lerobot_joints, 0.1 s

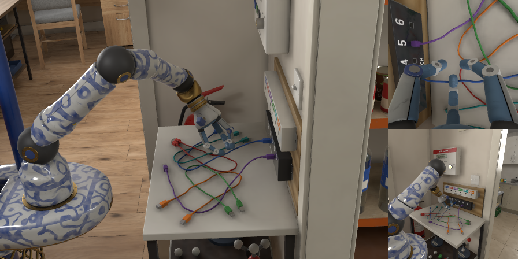R joints 9 44 55 103 96 -69 118, 588 149 951, 52 -35 -78, -64 44 -63, 27, tips 0 -21 146, 18 11 147, -18 11 146. Torso joints 514. Base. Camera 553 -1216 1763, -4 88 -48, 100 1 -6
{"j1.pos": 8.8, "j2.pos": 43.7, "j3.pos": 54.9, "j4.pos": 103.0, "j5.pos": 95.7, "j6.pos": -69.0, "j7.pos": 118.1, "grip.pos": 19, "thumb_x.pos": 0.0, "thumb_y.pos": -21.2, "thumb_z.pos": 146.4, "index_x.pos": 18.4, "index_y.pos": 11.1, "index_z.pos": 146.9, "middle_x.pos": -18.4, "middle_y.pos": 10.7, "middle_z.pos": 146.4, "t1.pos": 513.9, "forward.pos": 0.0, "left.pos": 0.0, "turn_left.pos": 0.0}

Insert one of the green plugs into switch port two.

{"j1.pos": 7.6, "j2.pos": 45.8, "j3.pos": 52.4, "j4.pos": 97.2, "j5.pos": 100.1, "j6.pos": -76.1, "j7.pos": 123.2, "grip.pos": 19, "thumb_x.pos": 0.0, "thumb_y.pos": -21.4, "thumb_z.pos": 146.5, "index_x.pos": 19.0, "index_y.pos": 11.1, "index_z.pos": 147.6, "middle_x.pos": -19.3, "middle_y.pos": 10.9, "middle_z.pos": 146.8, "t1.pos": 514.3, "forward.pos": 0.2, "left.pos": 0.0, "turn_left.pos": 0.0}
